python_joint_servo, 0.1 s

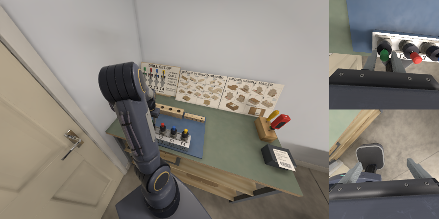R joints 9 4 14 94 -21 85 8, 391 -278 1197, 0 0 -100, 0 -100 0, 110. L joints 7 3 -50 114 -11 48 -14, 230 497 1014, 0 0 -100, 59 -81 0, 35. Torso joints 581. Base. Head 54 45. Camera 20 66 1597, 42 57 -71, 80 -59 0
right.servo_j([0.148, 0.066, 0.242, 1.634, -0.364, 1.485, 0.133])
right.gripper.move(0.110)
left.servo_j([0.117, 0.060, -0.875, 1.985, -0.197, 0.831, -0.247])
left.gripper.move(0.035)
torso.move(0.581)
base.move(0.000, 0.000, 0.000)
head.move(0.934, 0.784)

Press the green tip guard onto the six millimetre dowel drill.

left.servo_j([0.075, -0.022, -0.849, 1.955, -0.281, 0.933, -0.164])
head.move(0.932, 0.783)
